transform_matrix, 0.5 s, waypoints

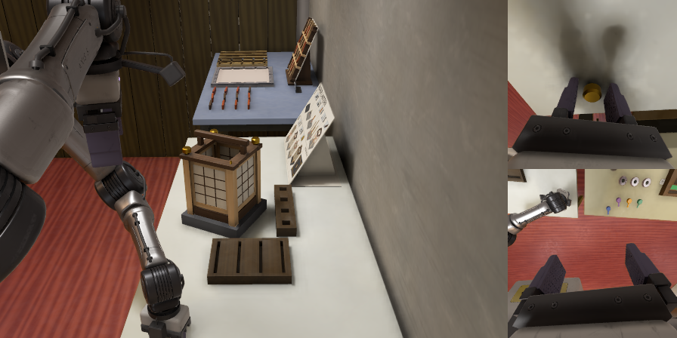R 319 -227 590, 0 0 -100, 9 -100 0, 94. L 348 -60 19, 0 0 -100, 91 -42 0, 42. Base. Camera 435 -863 854, 12 88 -45, 99 -15 -2
right matrix: 0.996 0.094 -0.002 0.319 0.094 -0.996 -0.002 -0.227 -0.002 0.002 -1.000 0.590; gripper: 0.094
left matrix: 0.419 0.908 -0.002 0.348 0.908 -0.419 -0.004 -0.060 -0.005 0.000 -1.000 0.019; gripper: 0.042
base: 0.000 0.000 0.000

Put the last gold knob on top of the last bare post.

left matrix: 0.418 0.908 -0.002 0.348 0.908 -0.418 -0.004 -0.060 -0.005 0.000 -1.000 0.019; gripper: 0.014
